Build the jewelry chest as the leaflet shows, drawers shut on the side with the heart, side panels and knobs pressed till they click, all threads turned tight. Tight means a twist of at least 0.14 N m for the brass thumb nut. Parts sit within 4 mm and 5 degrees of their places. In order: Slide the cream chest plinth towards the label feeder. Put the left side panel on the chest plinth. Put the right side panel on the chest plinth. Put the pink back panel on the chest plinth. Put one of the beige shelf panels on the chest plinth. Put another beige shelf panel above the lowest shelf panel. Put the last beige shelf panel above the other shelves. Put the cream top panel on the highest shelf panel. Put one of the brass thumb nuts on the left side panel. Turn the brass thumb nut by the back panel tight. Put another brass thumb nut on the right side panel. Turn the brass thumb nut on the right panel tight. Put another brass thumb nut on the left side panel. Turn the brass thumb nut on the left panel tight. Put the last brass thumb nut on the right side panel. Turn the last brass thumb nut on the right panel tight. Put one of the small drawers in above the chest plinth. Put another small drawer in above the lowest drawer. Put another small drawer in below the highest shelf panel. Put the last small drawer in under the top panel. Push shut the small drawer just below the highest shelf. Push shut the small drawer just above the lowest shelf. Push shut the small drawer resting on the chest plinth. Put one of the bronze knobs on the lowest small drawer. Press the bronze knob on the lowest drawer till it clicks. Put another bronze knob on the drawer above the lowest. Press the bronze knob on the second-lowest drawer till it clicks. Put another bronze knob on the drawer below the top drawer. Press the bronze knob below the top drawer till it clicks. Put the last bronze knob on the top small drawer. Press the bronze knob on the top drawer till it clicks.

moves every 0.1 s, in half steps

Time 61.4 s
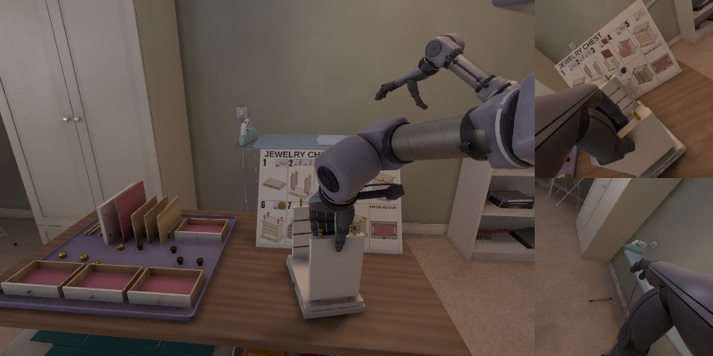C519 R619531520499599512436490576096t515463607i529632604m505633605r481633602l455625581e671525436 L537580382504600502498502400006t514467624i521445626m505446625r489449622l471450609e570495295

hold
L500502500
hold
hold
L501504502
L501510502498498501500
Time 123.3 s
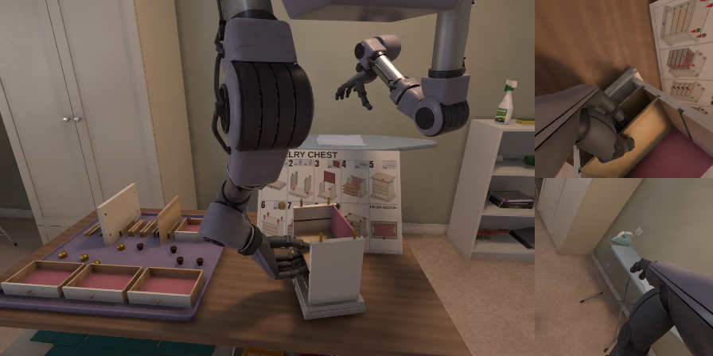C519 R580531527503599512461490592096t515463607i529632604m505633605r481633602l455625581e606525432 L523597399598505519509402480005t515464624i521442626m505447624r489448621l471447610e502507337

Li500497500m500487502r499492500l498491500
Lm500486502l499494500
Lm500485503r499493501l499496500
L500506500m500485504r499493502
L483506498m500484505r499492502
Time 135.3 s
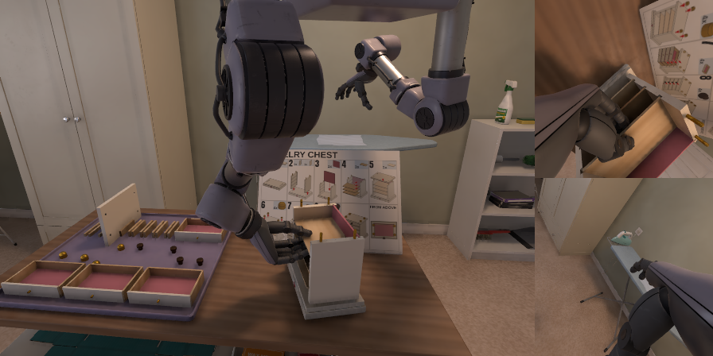C519 R580531527503599512461490592096t515463607i529632604m505633605r481633602l455625581e606525432 L523588399598506518510402481002t515463624i521444626m505447625r489451622l471450610e504503332

Lt500500499m500499500r500499500
Lt500502500i500497500m500497500r500497500l499496500
Lt500507500i501492499m500492500r499493500l498492500
Lt500512501i501490500m500488501r499489500l498488500
Lt500509501m500491501r499485500l497487500
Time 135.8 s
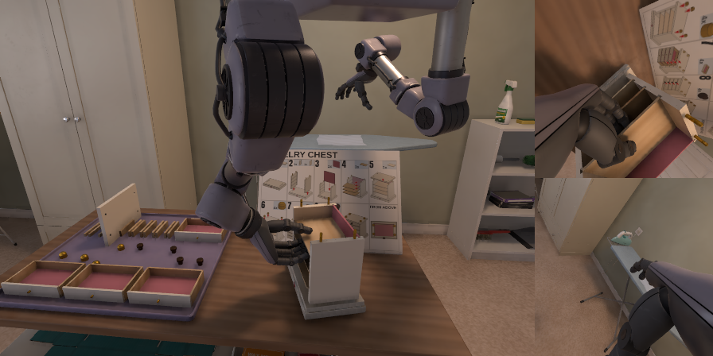C519 R580531527502599512461490592096t515463607i529632604m505633605r481633602l455625581e606525432 L523587399598506518510402481017t515471624i522436625m505443623r488442622l469439610e504502332

Lt500503500m500487502r499490500l498492500
Li500499500m500486502r499494500l499496500
Lt500499500m500485503r499492501
Lm500485504r499490501l500499500
L499506498m500483504r499489502
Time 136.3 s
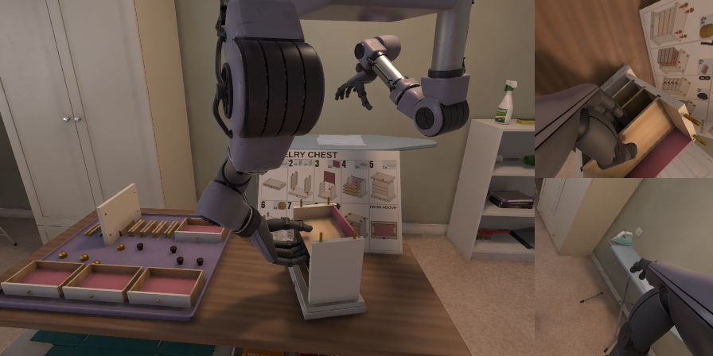C519 R580531527502599512461490592096t515463607i529632604m505633605r481633602l455625581e606525432 L523587399598507518510402481021t515473624i522434625m505440623r488439620l468433610e504502331

L480506497m500483504r499488502
L456506494501500502500m500482504r499488503
L431502498500500509500
L413494508500502516500m500503500r500503500
L400488522500504525500m500510499r500506499
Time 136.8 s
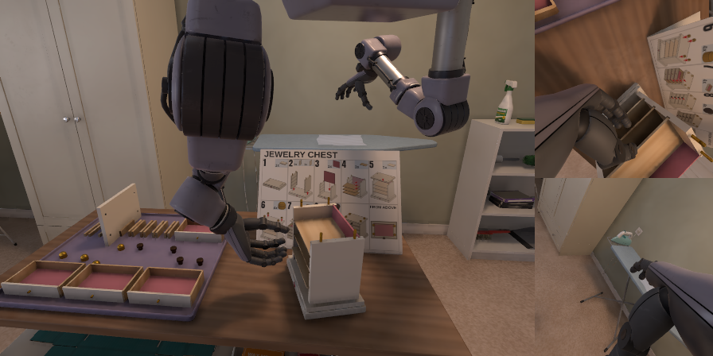C519 R580531527503599512461490592096t515463607i529632604m505633605r481633602l455625581e606525432 L509587399598513517516403481029t515472624i522434625m505423627r487428623l468433610e491502329

L398482534498504530500m500510498
L397480544499504532500
L399480549498502530500
L400480551498502530500m500501500
L403480552497504533500
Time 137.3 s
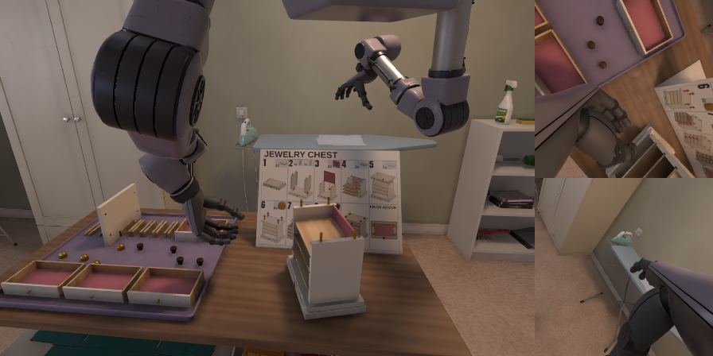C519 R580531527502599512461490592096t515463607i529632604m505633605r481633602l455625581e606525432 L480583411590542513544412482024t515472624i522434625m505433625r487433622l468433610e474501330

L404482554497504533500
L405482556498504530500
L405482556498502530500
L405484556498502530500
L408484556499504532500
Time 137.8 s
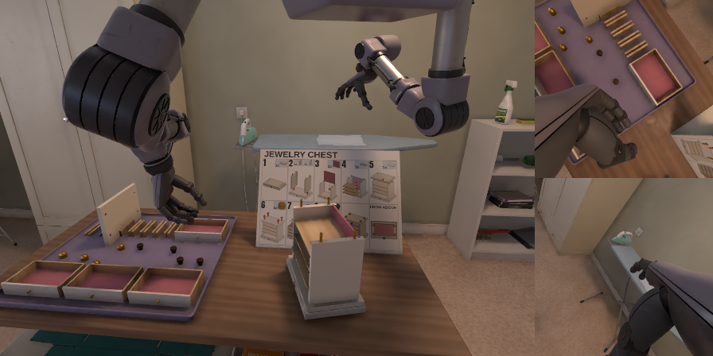C519 R580531527503599512461490592096t515463607i529632604m505633605r481633602l455625581e606525432 L454579426575566509566427482024t515472624i522434625m505434625r487433622l468433610e461504339

L408484556499504532500
L408486556496504531500
L408488556496504531500
L409488558499504532500
L409488558499502532500
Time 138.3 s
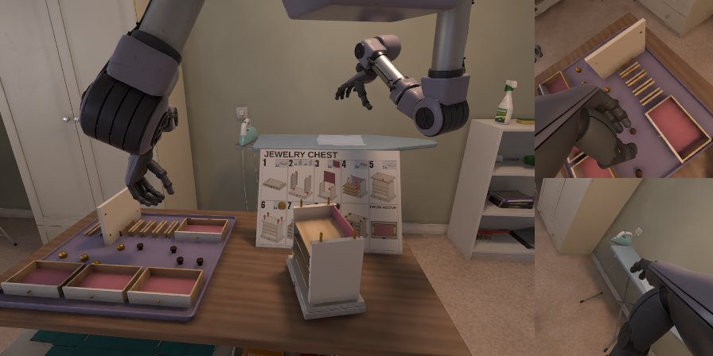C519 R580531527503599512461490592096t515463607i529632604m505633605r481633602l455625581e606525432 L428576441553585506584449480024t515472624i522434625m505434625r487433622l468433610e455511354

L410490560496502531500
L412494561496504531500
L411496562497504533500
L410498560499504532500
L411502559497504533500
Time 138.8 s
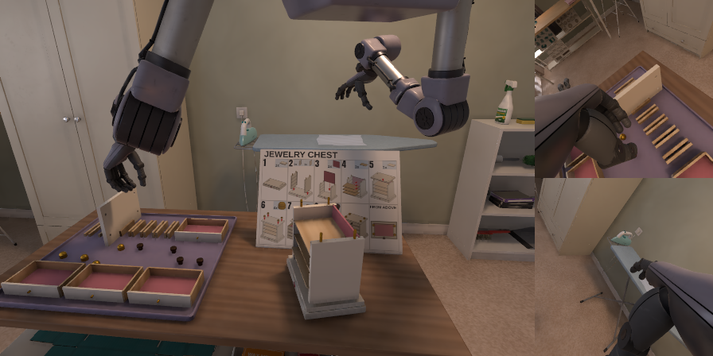C519 R580531527503599512461490592096t515463607i529632604m505633605r481633602l455625581e605525432 L403574457528596503594473478024t515472624i522434625m505434625r487433622l468433610e453517375

L412506561497504533500
L417514561497504533500
L425524554498504530500
L445540541498504526500
L468548524500502521500
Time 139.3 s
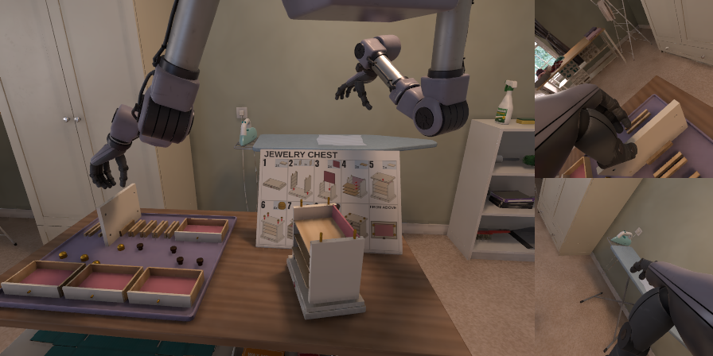C519 R580531527503599512461490592096t515463607i529632604m505633605r481633602l455625581e605525432 L383580470503600500597497475024t515472624i522434625m505434625r487433622l468433610e453517397

L490536510
hold
L503506501
hold
hold
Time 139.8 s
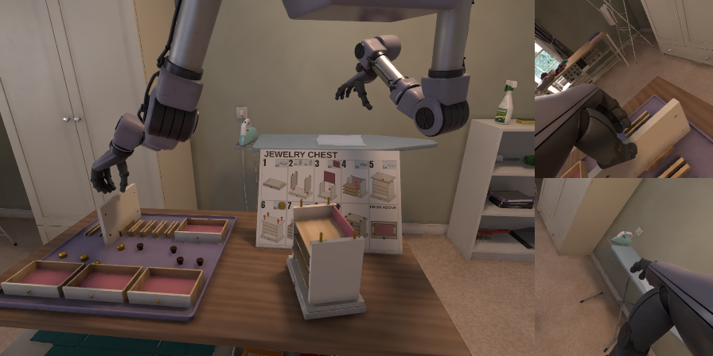C519 R580531527503599512461490592096t515463607i529632604m505633605r481633602l455625581e606525432 L382584471500600500597500475024t515472624i522434625m505434625r487433622l468433610e455518401

hold
hold
L500514500
L499528498
L499538498
L500538500
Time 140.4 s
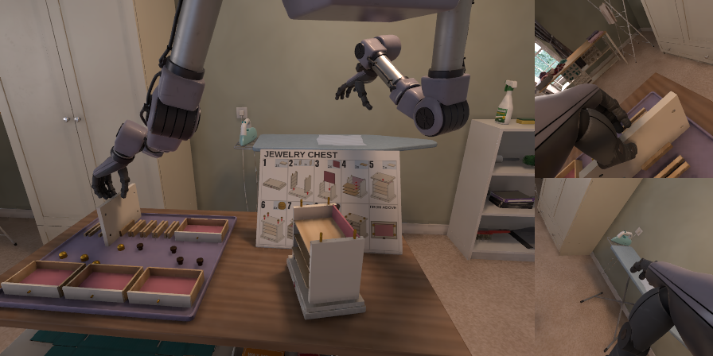C519 R580531527503599512461490592096t515463607i529632604m505633605r481633602l455625581e606525432 L382590470500600500597500475024t515472624i522434625m505434625r487433622l468433610e455518403

L500530500
L500520500
L500510500
L500504500
hold
hold
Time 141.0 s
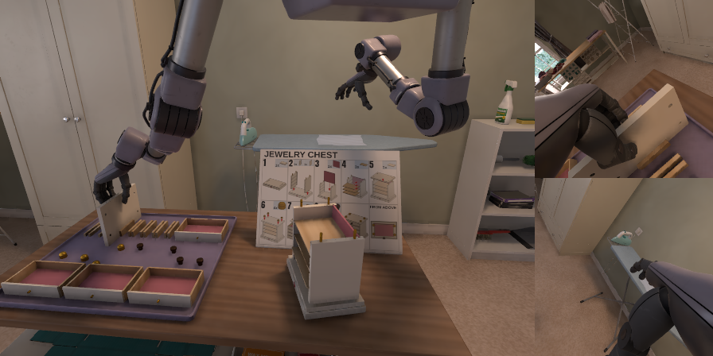C519 R580531527503599512461490592096t515463607i529632604m505633605r481633602l455625581e606525432 L382593470500600500597500475024t515472624i522434625m505434625r487433622l468433610e456517406

Lt500499500i500502500m500502500r500502500l500502500
Lt500496500i499505500m500505500r500505500l501505500
Li499505500m500505500l501505500
Lt500496500i499506500m500505500r500505500l501506500
Lt500496500i499506500m500505500r500505500l501506500
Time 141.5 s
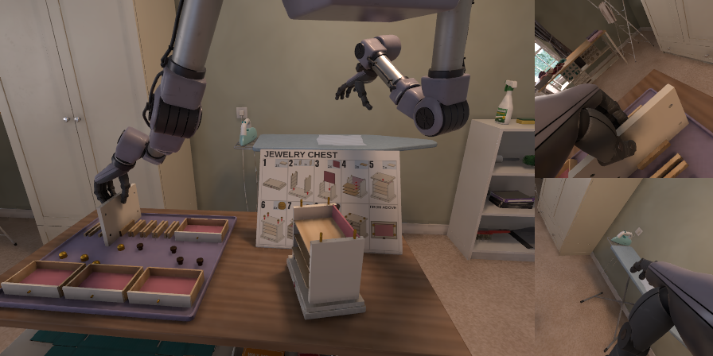C519 R580531527503599512461490592096t515463607i529632604m505633605r481633602l455625581e606525432 L382593470500600500597500475013t515468624i522440626m505440625r488439622l469439610e456517406

Lt500496500i499506500m500505500r500505500l501506500
Lt500498500i500503500m500505500r500505500l501506500
Lt500501500i500501499m500505500r500505500l501506500
Lm500506500r500505500
Lt501486496i499509497m500502498r501506500l501503500
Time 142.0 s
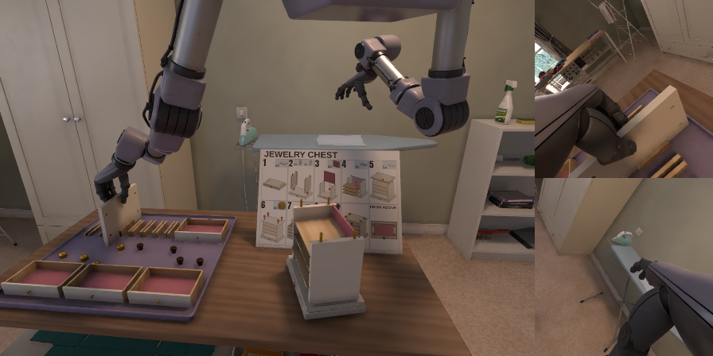C519 R580531527503599512461490592096t515463607i529632604m505633605r481633602l455625581e606525432 L382593470500600501597500475010t515469625i521443625m505446626r489447622l471448610e456517406

Lt502473490i499515495m500504497
Lt504465484i498518493m500506495
L500496500t504467485m500508496r501507497
L500472500i498519492l500501500
L502444499r501508496
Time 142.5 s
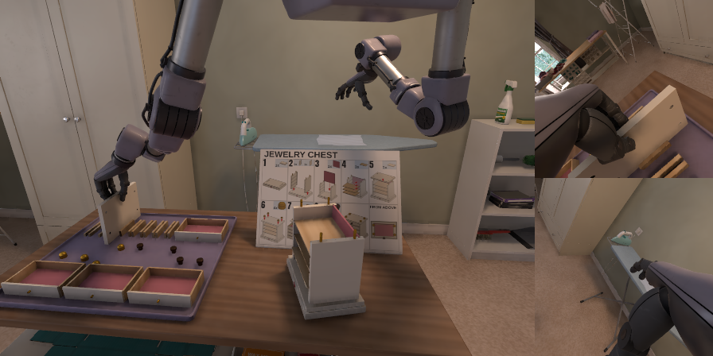C519 R580531527503599512461490592096t515463607i529632604m505633605r481633602l455625581e606525432 L382590470500600501597500475006t515466624i521444626m505445625r489448623l471449610e456517404

L511422494499500494500
L526416486499498485500
L549424474500498475500i498520491r500506497
L569444463500498470500
L581458456499498469500
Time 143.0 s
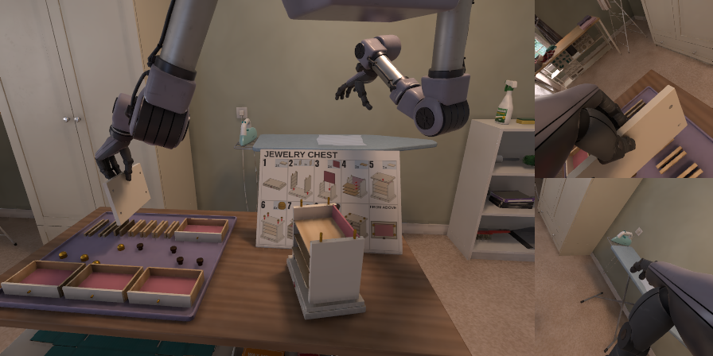C519 R580531527502599511461490592096t515463607i529632604m505633605r481633602l455625581e606525432 L394572464517599501596484477006t515466624i521444626m505445625r489449622l471450610e453518389

L585464455499496469500
L588470453499496469500
L588474453499496469500
L588476453501498468500
L588478453500498466500
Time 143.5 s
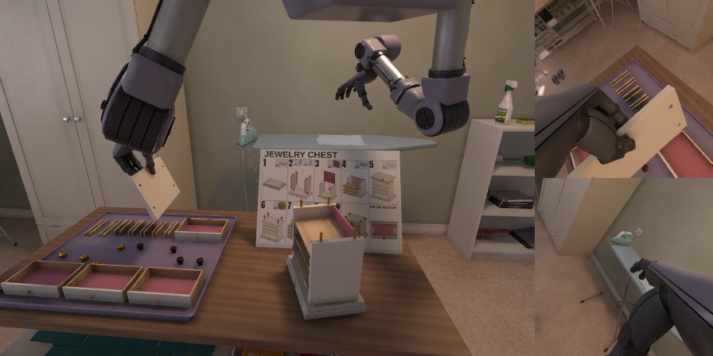C519 R580531527502599511461490592096t515463607i529632604m505633605r481633602l455625581e606525432 L418564452542591502589459479006t515466624i521444626m505445625r489449622l471450610e452515370

L590480452498496467500
L591482454499496469500
L590484452501496468500
L590486452501498468500
L590486452501498468500
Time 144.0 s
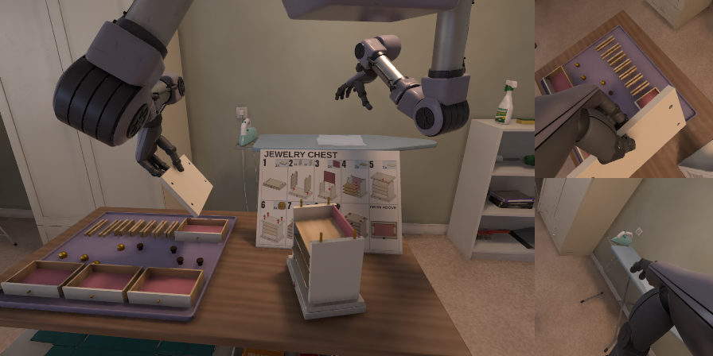C519 R580531527502599511461490592096t515463607i529632604m505633605r481633602l455625581e606525432 L443560439564576504576437482006t515466624i521444626m505445625r489449622l471450610e449506352

L593488453499496469500
L592490451499496469500
L593492453501496468500
L592494451501496468500
L594496452501496468500
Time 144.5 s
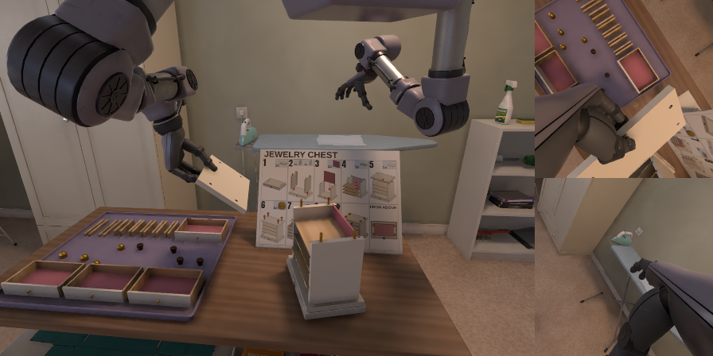C519 R580531527502599511461490592096t515463607i529632604m505633605r481633602l455625581e606525432 L468557426582557506557419484006t515466624i521444626m505445625r489449622l471450610e450497338

L594496452499496469500
L594498452499496469500
L593500453501496468500
L593502453501496468500
L592504451500498470500
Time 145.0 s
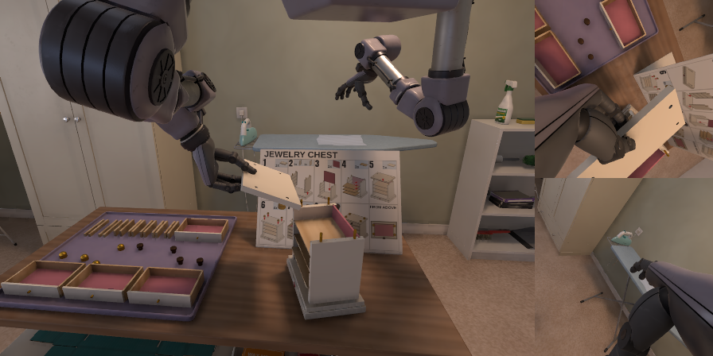C519 R580531527502599512461490592096t515463607i529632604m505633605r481633602l455625581e606525432 L494555413594532509533407486006t515466624i521444626m505446625r489449622l471450610e467494326

L593508453500498470500
L593512453500496470500t503469486i498521491m500507497r500505498
L591518454500496470500
L586526456500498470500
L571532464500498475500
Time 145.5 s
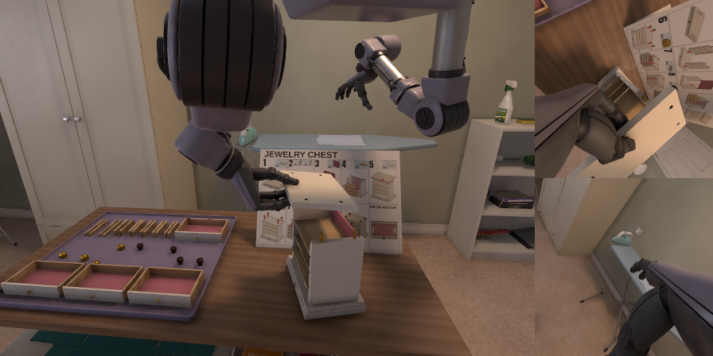C519 R580531527503599512461490592096t515463607i529632604m505633605r481633602l455625581e606525432 L517559401599506512508401486006t515466624i521444626m505446625r489449622l471450610e494493321

L546540475499498482500
L522542486500498487500
L505530497
hold
hold
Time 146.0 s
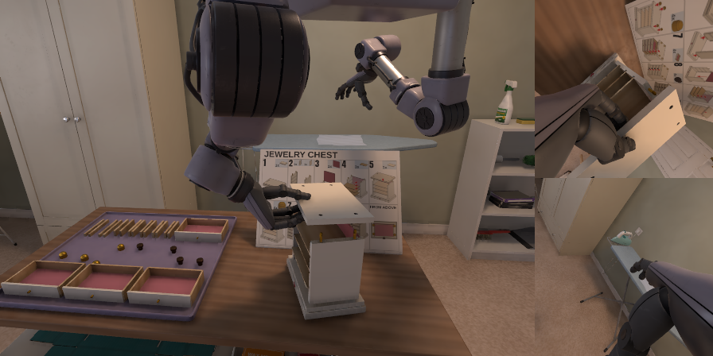C519 R580531527503599512461490592096t515463607i529632604m505633605r481633602l455625581e606525432 L522566399599498514500401486006t515466624i521444626m505446625r489449622l471450610e499496324

hold
L499516498503496496500
L499530498504492495500
L499530498504494495500
L500520500
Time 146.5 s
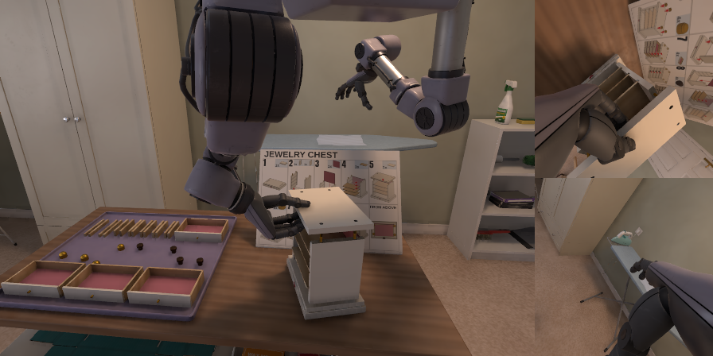C519 R580531527503599512461490592096t515463607i529632604m505633605r481633602l455625581e606525432 L522571399598495517498401483006t515466624i521444626m505446625r489449622l471450610e498497325

L500514500
L500512500
L500512500
L500510500
L500506500
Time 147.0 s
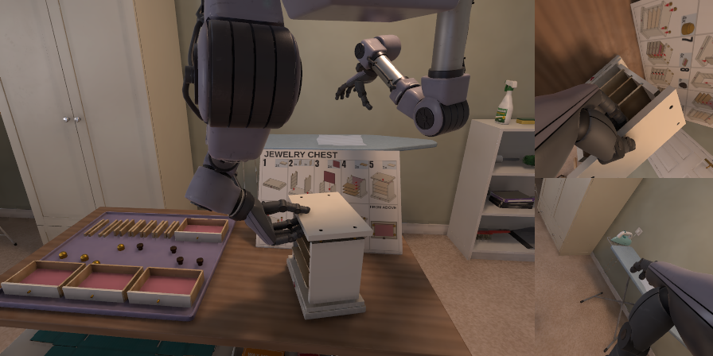C519 R580531527503599512461490592096t515463607i529632604m505633605r481633602l455625581e606525432 L522574399598495517498401483006t515466624i521444626m505446625r489449622l471450610e498499326

hold
L500500500
hold
Li498521490m500506497
L500506500
L500512500
L501512502
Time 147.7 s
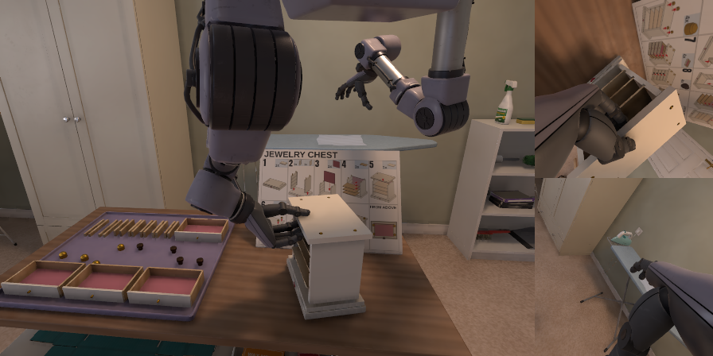C519 R580531527503599512461490592096t515463607i529632604m505633605r481633602l455625581e606525432 L522576399598496517498401483006t515466624i521444626m505446625r489449622l471450610e498499327

L500510500
L500508500
L500508500
hold
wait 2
Rt500501501i500497504m500499501r500498501
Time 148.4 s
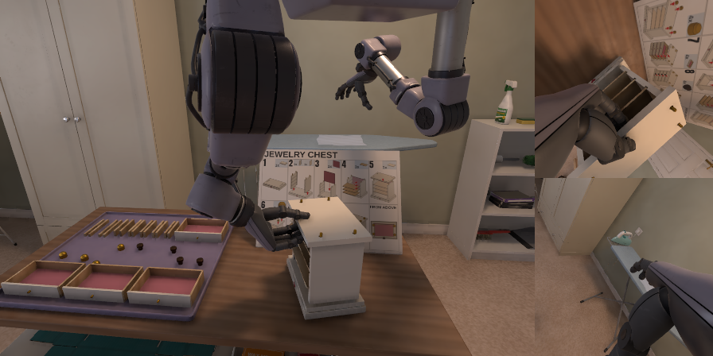C519 R580531527503599512461490592096t515463607i529632604m505633605r481633602l455625581e606525432 L522578399598495517498401483006t515466624i521445626m505446625r489449622l471450610e498500328

Rt500508507i499491510m500493507r502476511l502493509
Rt500517512i498483515m500484514r506432505l509458524
Rt500520513i497478515m500483514r507415475l516423508
Rt500516509i498486509m500482512r505438455l515425471
Rt500510504i499489505m500487507r502475465l508457455
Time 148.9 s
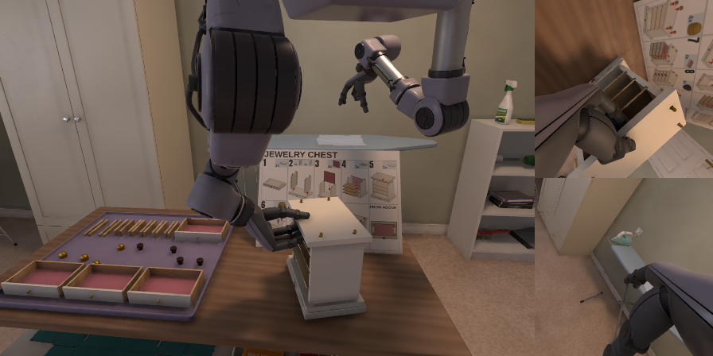C519 R580531527503599512461490592096t515483621i527611622m505615621r489545584l471548591e606525432 L522578399598495517498401483006t515466624i521445626m505446625r489449622l471450610e498500328

Rr500495483l502489470
Rr500499494
Rr500500496l500500497
Lt502475490i499517492m500504498r500504498
Lt500490497i499507497m500501499r500502499
Lt500501500i500499500m500499500r500499500
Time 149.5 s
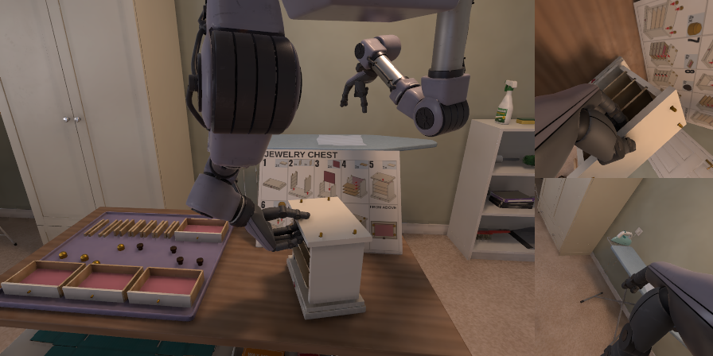C519 R580531527503599512461490592096t515488623i526603625m505607625r489540566l473537560e606525432 L522578399598495517498401483008t515468625i521444626m505446625r489449622l471450610e498501328

Ll500499500
Li500499500m500499500r500499500l500498500
Lt500500499i500499500m500499500r500499500
Lt500502500i500498500m500497500r500497500l499497500
Lt500505499i501492499m500493500r499492500l499493500
Lt500507500i501491500m500490500r499487500l498489500
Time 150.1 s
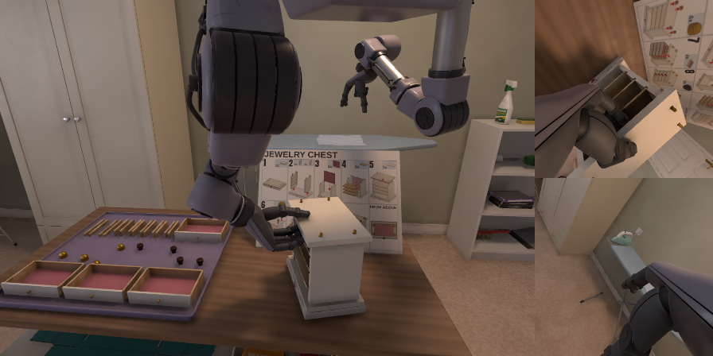C519 R580531527503599512461490592096t515488623i526603625m505607625r489540566l473537560e606525432 L522578399598495517498401483017t515472624i522438625m505442624r488442622l470444610e498501328

Lt500503500l497487500
Lt500500501i500497500m500489501r499493500l498492500
Lt500498500m500489502r499494501l499495500
L499504498m500488503r499493501
L482504496m500488504r499493501
